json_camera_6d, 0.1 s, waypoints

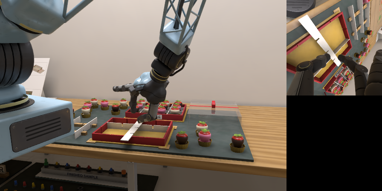R -19 64 924, -38 69 61, -53 -70 47, 22, tips 0 -24 176, 30 123 158, 0 22 178, -30 125 157. Camera 353, -2 -98 -21
{"arm": {"position": [-0.019, 0.064, 0.924], "rotation": [-0.760, 0.146, -0.634, -0.530, -0.705, 0.472], "gripper": 0.022, "thumb": [0.000, -0.024, 0.176], "index": [0.030, 0.123, 0.158], "middle": [0.000, 0.022, 0.178], "ring": [-0.030, 0.125, 0.157]}}

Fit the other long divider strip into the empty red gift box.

{"arm": {"position": [-0.018, 0.076, 0.920], "rotation": [-0.421, 0.193, -0.886, -0.680, -0.714, 0.167], "gripper": 0.023, "thumb": [0.000, -0.025, 0.176], "index": [0.030, 0.125, 0.157], "middle": [0.000, 0.023, 0.178], "ring": [-0.030, 0.125, 0.157]}}
